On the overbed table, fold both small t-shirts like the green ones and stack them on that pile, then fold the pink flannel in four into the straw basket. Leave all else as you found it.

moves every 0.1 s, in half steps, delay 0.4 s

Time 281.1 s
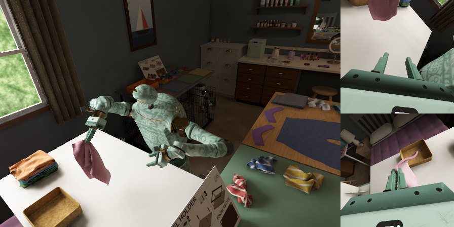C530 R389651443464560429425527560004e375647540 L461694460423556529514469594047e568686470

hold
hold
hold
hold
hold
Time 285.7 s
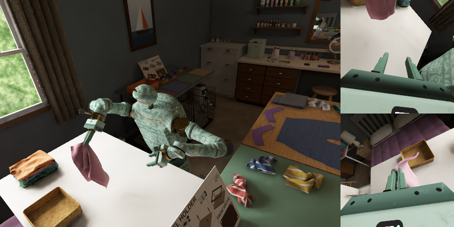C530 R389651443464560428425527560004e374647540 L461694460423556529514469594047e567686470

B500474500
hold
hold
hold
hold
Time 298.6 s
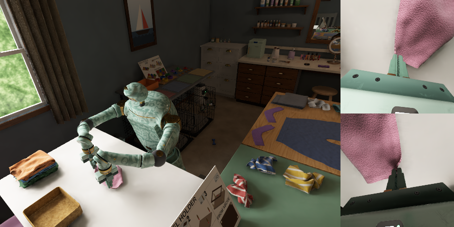C530 R369724487504600496427500432002e341687554 L406724447496600504573500568003e475690461

R507476508498498501500 L510476512498498501500e510486497
R511450515499494503500 L518450524498496501500
R513436521499494503500 L522436529498494501500
R513438521499494503500 L522438529498494501500
R511442520499494503500 L521442527499494503500
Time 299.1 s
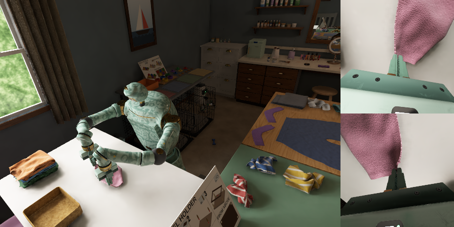C530 R370721487504600496427500432002e341685554 L406721448496600504573500569003e476688461

R511440520497494503500 L521440527499494503500
R510436518497494503500e503454510 L519436527499494503500
R505432517497492503500e507452508 L517432528497492503500
R505432515495492504500e506450513 L515432527497492503500
R505432517495492504500e507448515 L515432527495492504500
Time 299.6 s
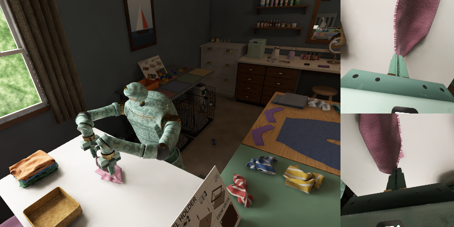C530 R373706492502600494431497428002e340672556 L411706454494600501569503572003e482676460

R505432517495492504500e511446513 L515432527495492504500
R505432515496494506500e514446512 L515434527497492503500e517434520
R502438514496494506500 L512438524497492503500e516440522
R501446510495494504500e513456515 L508444518495494504500e509450520
R500450506495496504500e515450520 L504448513495496504500
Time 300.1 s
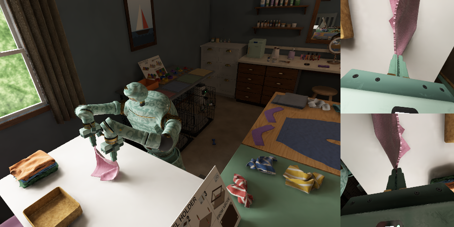C530 R374688496499600490436492424002e342659559 L415688461490599497564509577003e487661463

R501446508495496504500 L506446513495494504500
R501446508495494504500 L507448515495494504500e507446529
R500450506495494504500 L506452511493494504500e523422547
R500470506 L504470505e524438541
R501490504 Le512474519
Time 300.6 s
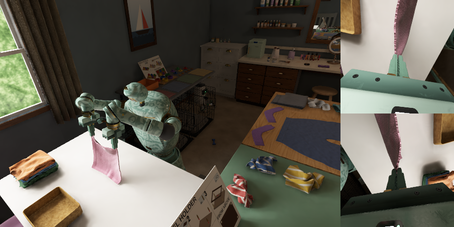C530 R374671498496599486440486421002e345647563 L417671466488599492559514580003e489648468

L500502500501500502500
hold
hold
hold
hold
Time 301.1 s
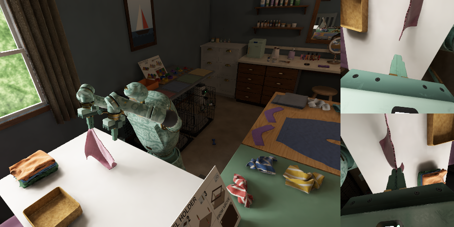C530 R374663500494598483442483420002e347643565 L418663468486598489556518581000e493638474

hold
hold
hold
hold
hold
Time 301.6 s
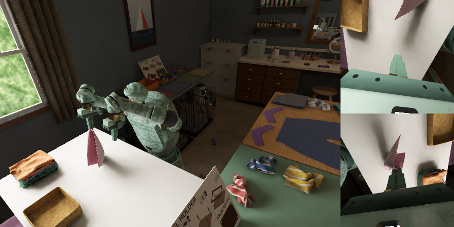C530 R374663499495598483442483420002e348643565 L418663467485598489556518581000e493638474

hold
hold
hold
hold
hold
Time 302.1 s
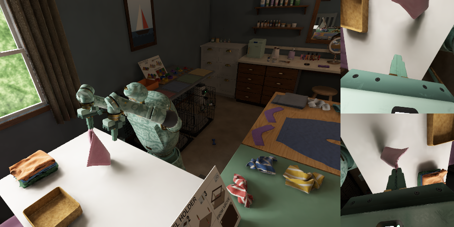C530 R374663499495598483442483420002e347643565 L418663467485598489556518581000e493638474

hold
hold
hold
hold
hold
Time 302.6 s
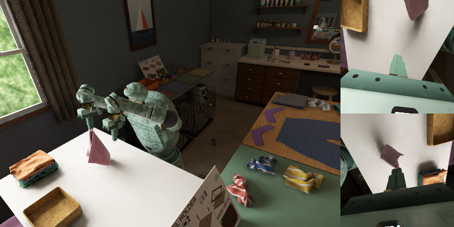C530 R374663499495598483442483420002e347643565 L418663467485598489556518581000e493638474

hold
hold
hold
hold
hold
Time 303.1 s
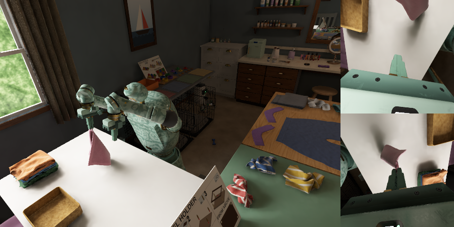C530 R374663499495598483442483420002e347643565 L418663467485598489556518581000e493638474

hold
hold
hold
hold
hold
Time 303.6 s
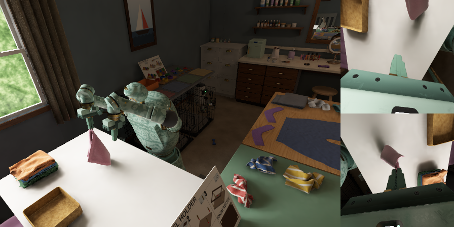C530 R374663499495598483442483420002e347643565 L418663467485598489556518581000e493638474

hold
hold
hold
hold
hold
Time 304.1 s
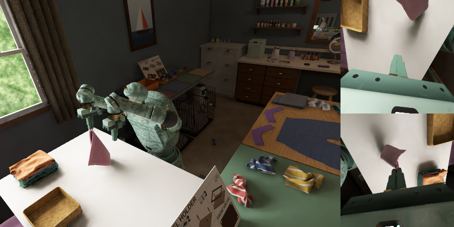C530 R374663499495598483442483420002e347643565 L418663467485598489556518581000e493638474

hold
hold
hold
hold
hold
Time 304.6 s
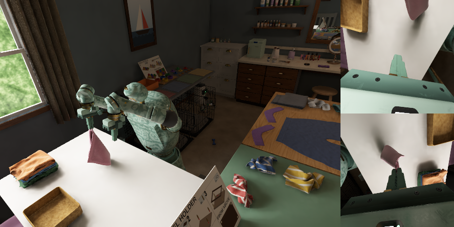C530 R374663499495598483442483420002e347643565 L418663467485598489556518581000e493638474

hold
hold
hold
hold
hold
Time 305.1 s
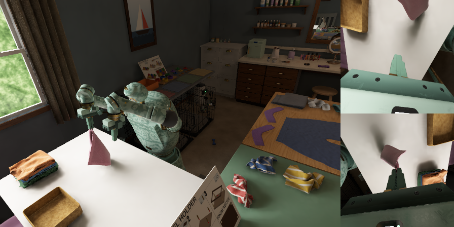C530 R374663499495598483442483420002e347643565 L418663467485598489556518581000e493638474

hold
hold
hold
hold
hold
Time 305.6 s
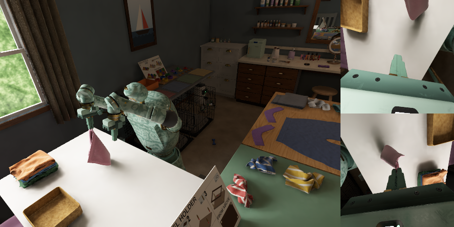C530 R374663499495598483442483420002e347643565 L418663467485598489556518581000e493638474

hold
hold
hold
hold
hold
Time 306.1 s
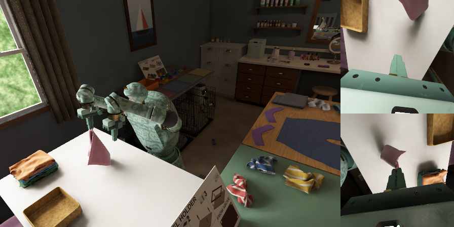C530 R374663499495598483442483420002e347643565 L418663467485598489556518581000e493638474

hold
hold
hold
hold
hold
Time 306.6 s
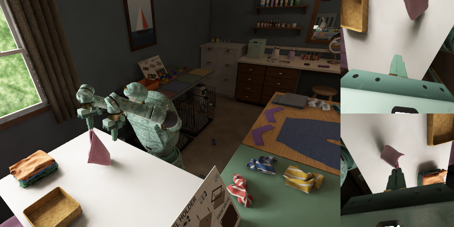C530 R374663499495598483442483420002e347643565 L418663467485598489556518581000e493638474

hold
hold
hold
hold
hold
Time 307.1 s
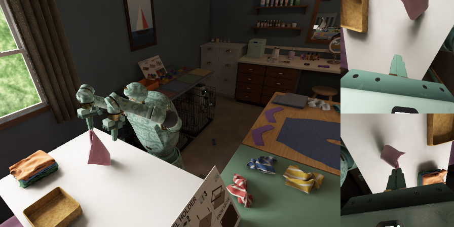C530 R374663499495598483442483420002e347643565 L418663467485598489556518581000e493638474

hold
hold
hold
hold
R501506502 L501504502500500500515
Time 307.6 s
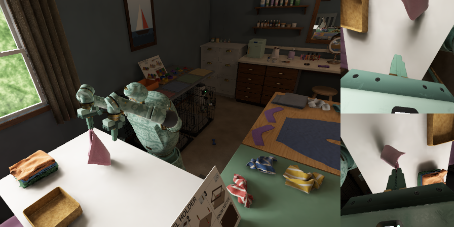C530 R374663499495598483442483420002e347643565 L418663467485598489556518581000e493638474

R497528509501506497500 L492520502504506499500
R490552516502512493500 L484540501508510498530
R485566518503512491500 L479550500510512497500
R485566519505512490500 L477550501510514497507
R483560526503512491500 L475542506508512499500
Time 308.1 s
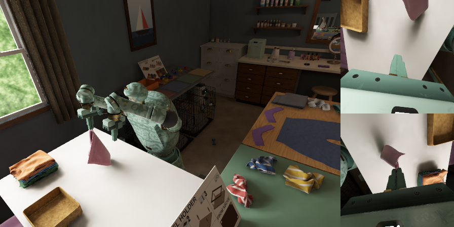C530 R374665500495599484441484421002e346644565 L418664468485598490557517580015e493639474

R475556533499512492500 L471538507506510500506
R469554535499512492500 L467536508504510499500
R469554535499512492500 L465536509504510499507
R471554534500512494500e464548539 L467536508504510501500
R471554534500512494500e469546539 L468536510504510501506
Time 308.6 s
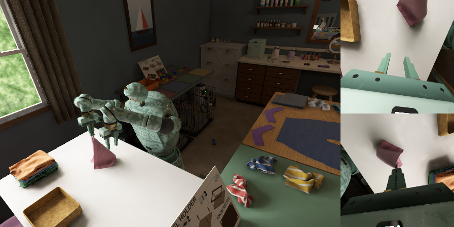C530 R369681506501599486431490428002e335655572 L411676468487599499566509575043e487646469

R471554534499512492500 L467536508504510499500
R472552536499512492500 L465536509504510499500
R470550537498510494500 L464536512504510501500
R469548535498510494500 L462536512504510501500
R470548537498510494500 L460536513502510499500
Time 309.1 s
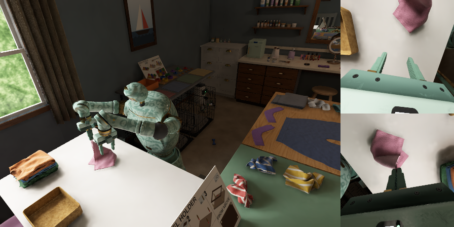C530 R361696515506599484423495436002e326668583 L402685470488599504573506568056e478652468

R470548537498510494500 L461536515502510499500
R470548537499510496500 L461536515504510499500
R470548537499510496500 L460536513504512499500
R470548537498510494500 L460536513504512499500
R470546537496510495500 L458536513504510501500
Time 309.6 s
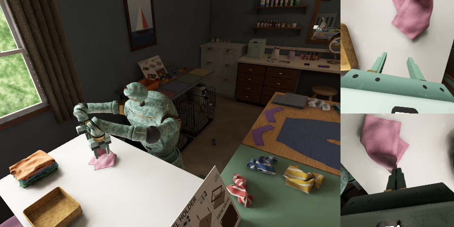C530 R353708525510598482418498443002e321678597 L391695473490599509579503561056e467659469

R470540539497510497500 L453540517503512501500
R469532541497508497500 L447544519501514502500
R468528544497508497500 L444548522501514502500
R469526541497508499500 L448546521501512502500
R481518527 L468528512501508502500
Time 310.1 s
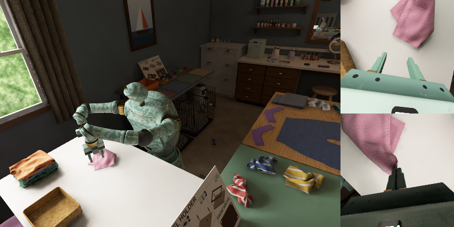C530 R345720535512597478413500451002e320686614 L380705477492599514585500553056e455666473

R495508510498502501500 L489510504
hold
R502500499
hold
hold
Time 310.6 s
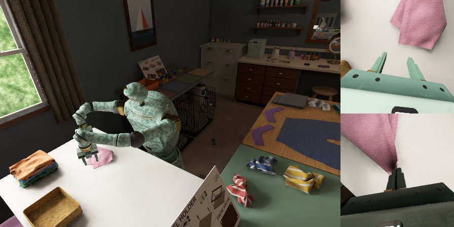C530 R339725543512596475411500455002e322688626 L369713481493598516589500545056e444672480

hold
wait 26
L496518514497498499500
L488534527492496496497
L483540533490496495500
L483540533491496497500
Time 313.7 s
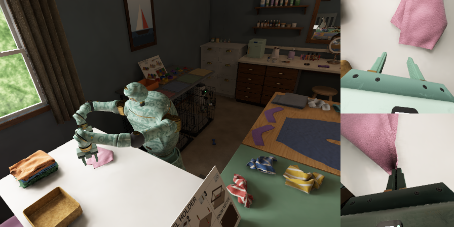C530 R339725542512596475411500455002e322688626 L369713481492598515589500545056e445672479

L485540532492496496500
L486540530492496496500
L490540522
L495538512
L499530504
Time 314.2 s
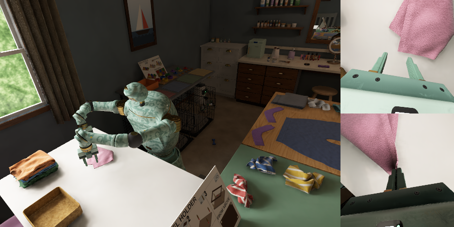C530 R339725542512596475411500455002e322688626 L365723488496600508588500548053e440676483

L501522502
L503520501
L502518499
hold
L500506500
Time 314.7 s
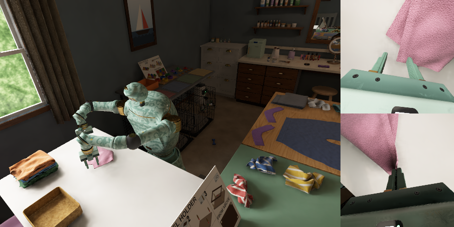C530 R339725542512596475411500455002e322688626 L364731492496600506587500549053e438680485

hold
hold
L504506501500500500492
L508506504
L508506504498500501492
L508506504
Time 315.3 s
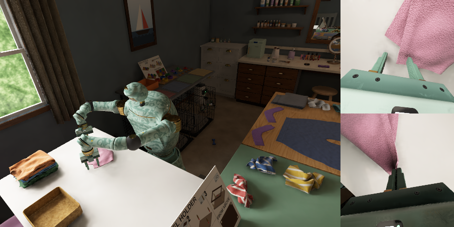C530 R339725543512596475411500455002e322688626 L364733492497600506587500549053e438681485

L508506504500500500493
L509506503e508492491
L508506504500500500493e508490493
L508506506
L508506506500500500492
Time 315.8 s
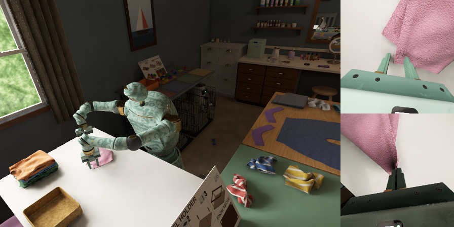C530 R339725543512596475411500455002e322688626 L365733492497600506587500549030e439681483

L510506505
L509506503500500500494
L509506503
L508508504500500500497
L508506506
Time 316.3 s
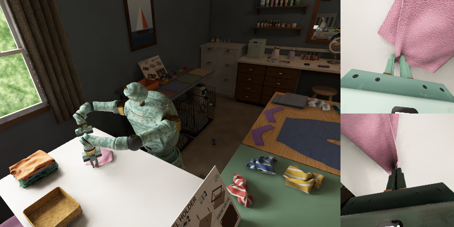C530 R339725543512596475411500455002e322688626 L367733494497600506587500549015e441680482

L506506504500502500497
hold
L503506501500500500500
L503502501
L503490503
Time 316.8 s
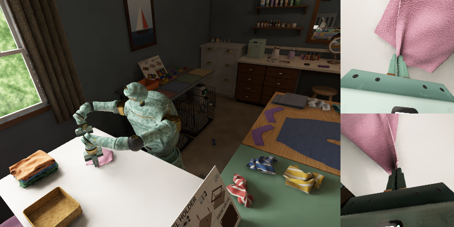C530 R339725543512596475411500455002e322688626 L369733494497600506587500549004e442679480

L502476506
L502464508
L502464508
L502478506
hold
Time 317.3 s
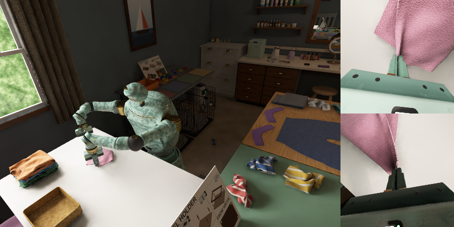C530 R339725542512596475411500455002e322688626 L369730495497600506587500549004e443678480

hold
hold
R510480497502496506500 L513482502499496504500
R517460493503490510500 L524460503499490509500
R522448489502488514500 L530448501499488511500
R522450491502488514500 L530450501499488511500
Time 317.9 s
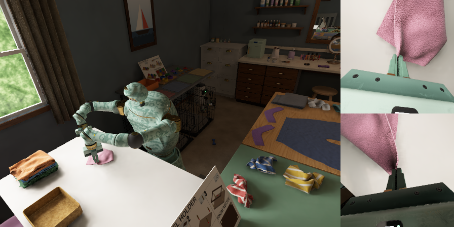C530 R339725542512596475411500455002e322688626 L370725496497600506587500549004e443674481

R522450491502488514500 L528450502499488511500
R522450489504488513500 L528450502499488511500
R522450489504488513500 L530452501499488509500
R522452489502488512500 L529452499499488509500
R520452483497490511500 L528450495497488509500
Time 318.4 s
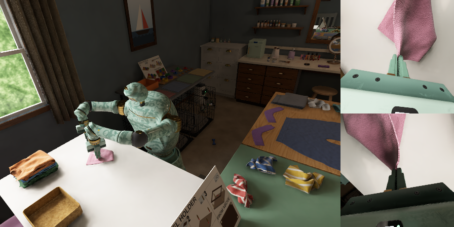C530 R344714540505597478415492447002e320683616 L375714496488599504582508556004e453666474

R518452477495490512500 L529452493492488509500
R517452474493490511500 L530454488489486506500
R517452474493490511500 L530454488489486506500
R515452474493490511500 L528452489490488507500
R517452474493490511500 L528452489492488507500
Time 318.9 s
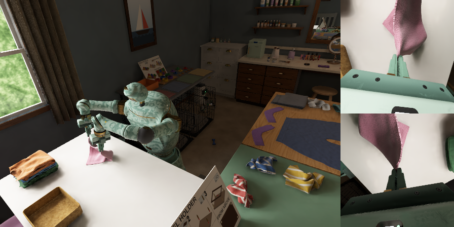C530 R349700536496598479423484439002e321673606 L383700495478598500575516565004e463657472

R517452474493492511500 L529452486492488507500
R517452474493492511500 L529452486489488506500
R519452469492490509500 L531452484489488506500
R521454466492490509500 L532452483489488506500
R522454464492490509500 L534452481489488506500
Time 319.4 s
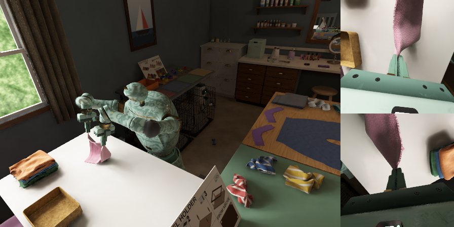C530 R353685528488595473431472433002e323664597 L391686492473595488564528571004e472647472

R524452465490490509500 L536452480491488505500
R524452465490490509500e521478460 L534454481491488505500
R521456468492490507500e521480462 L532456481491488505500
R512474479495494504500e514488477 L519474488493492504500
Re505492496 L507492496
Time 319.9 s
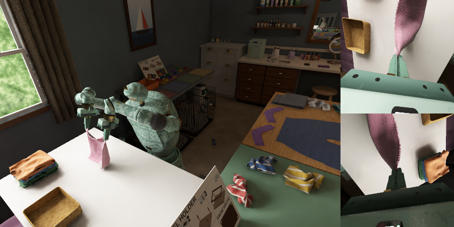C530 R358674520484593466439464430002e328656588 L399674487470592477556537574004e482639475

hold
hold
R503502501
hold
L501502502
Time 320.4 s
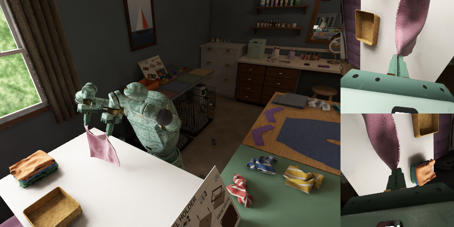C530 R361666514482590461444458429002e331653583 L404666484469590470550542576004e486636476

hold
hold
hold
hold
hold
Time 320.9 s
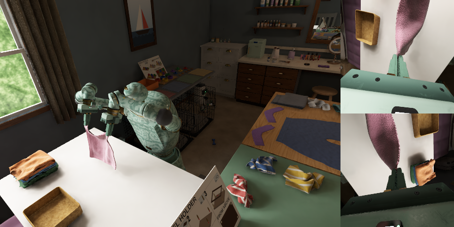C530 R361666514482590461444458429002e331653583 L404666484469590470550542576004e486636476

hold
hold
hold
hold
hold
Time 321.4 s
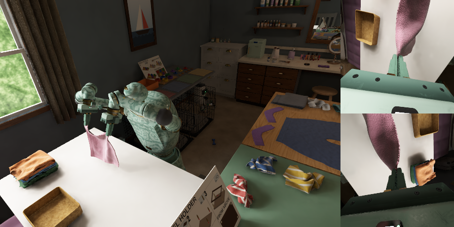C530 R361666514482590461444458429002e331653583 L404666484469590470550542576004e486636476

hold
hold
hold
hold
hold
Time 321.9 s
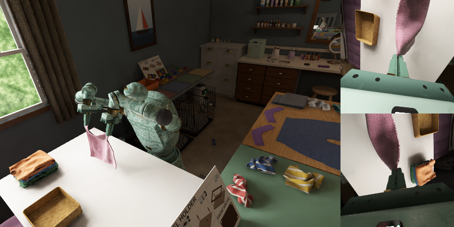C530 R361666514482590461444458429002e331653583 L404666484469590470550542576004e486636477

hold
hold
hold
hold
hold
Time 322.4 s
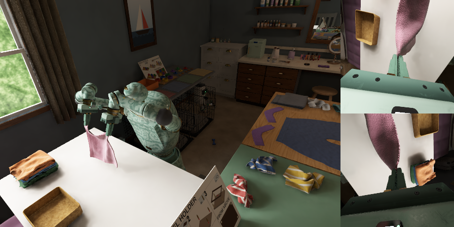C530 R361666514482590461444458429002e331653583 L404666484469590470550542576004e486636476

hold
hold
hold
R493512492503498501500 L495512491501498497500
R488524483506498500500 L488524483503500495500
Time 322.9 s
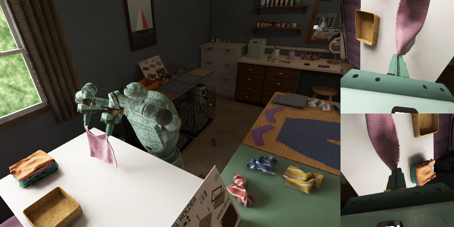C530 R361666514482590461444458429002e331653583 L404666484469590470550542576004e486636476

R484532478508500498500 L484530478504500494500
R484532478506500498500 L484530478505500496500
R481532474506498498500 L483532474505500496500
R478534469508498498500 L479536469504500494500
R476538466510500497500 L476538466506500494500
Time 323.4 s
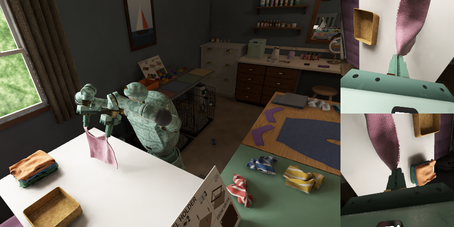C530 R359670511483592465444462427002e331656581 L402670481472592472551539577004e484638475

R476538466508500498500 L476536466506500494500
R477536467507498496500 L476534466506500494500
R477536467507498496500 L477536467504500494500
R478538469505500496500 L478538469505500496500
R480538471504500499500e506534473 L480538471
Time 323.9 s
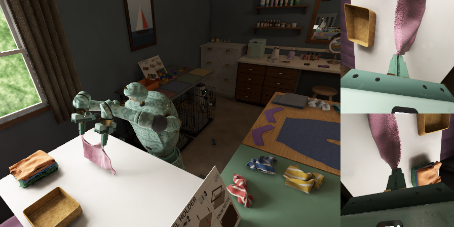C530 R354678504486595471443468424002e331662574 L396678473477594477553532578004e477645472

R481536473504500499500 L480536471504500499500
R480538471503500497500 L480536471503500497500
R480538471503500497500 L481536473503500497500
R481538473504498499500 L481538473504500499500
R481536473504498499500 L480538471504500499500
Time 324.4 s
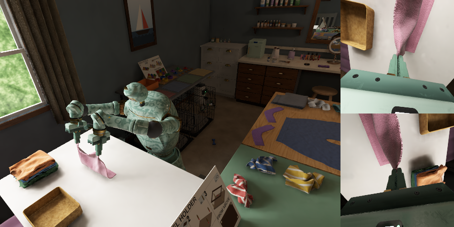C530 R347688495489596476443474422002e332671567 L390688465481596481554526580004e471653470

R481538473503500497500 L481538473503500497500
R481538474503500497500 L481538474503500497500
R484540476503500497500 L482538476505500496500
R484538476505500496500 L483538474506500498500
R483538474505500496500 L484538476504502499500
